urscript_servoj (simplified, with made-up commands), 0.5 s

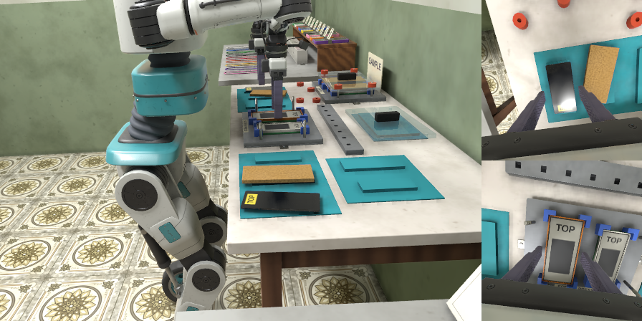R joints 97 -1 -105 97 -84 75 96, 346 73 43, 0 0 -100, 1 -100 0, 88. L joints 111 99 -116 115 -95 86 17, 316 486 47, 0 0 -100, 1 -100 0, 76. Torso joints 347. Base. Camera 247 -1225 437, -2 92 -40, 100 0 -5
right: servoj([1.6902, -0.0199, -1.8305, 1.6857, -1.4746, 1.3008, 1.6692])
right: rq_move(79)
left: servoj([1.9299, 1.7334, -2.0294, 1.9994, -1.6654, 1.4998, 0.2894])
left: rq_move(103)
set_torso([0.347])
set_base([0.000, 0.000, 0.0000])

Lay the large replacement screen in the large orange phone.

right: servoj([1.7753, 0.2284, -1.8267, 1.9405, -1.4536, 1.3085, 1.6865])
left: servoj([1.9317, 1.7347, -2.0264, 2.0003, -1.6640, 1.5042, 0.2888])
set_torso([0.346])
set_base([0.000, 0.000, 0.0003])
